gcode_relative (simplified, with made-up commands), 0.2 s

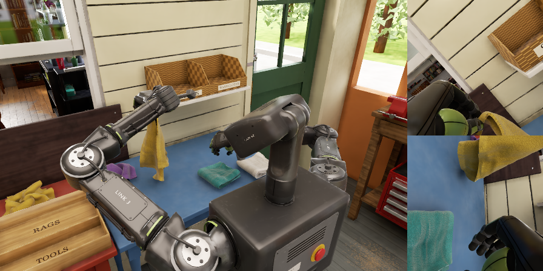R 508 -208 924, 40 -39 -83, 70 71 0, 30, tips 15 24 124, 21 69 126, 4 70 125, -13 70 122, -28 72 109. L 591 66 1142, 51 1 -86, -86 -1 -51, 0, tips 16 -47 124, 20 -61 126, 6 -46 125, -13 -47 122, -28 -49 110. Base. Camera -300 399 1536, 75 -47 -46, -54 -84 -2

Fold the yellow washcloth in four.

T1 G91 G1 X0.0 Y0.0 Z0.0 A0.0 B0.0 C0.0 S29.9
T2 G91 G1 X0.0 Y0.0 Z0.0 A0.0 B0.0 C0.0 S0.3
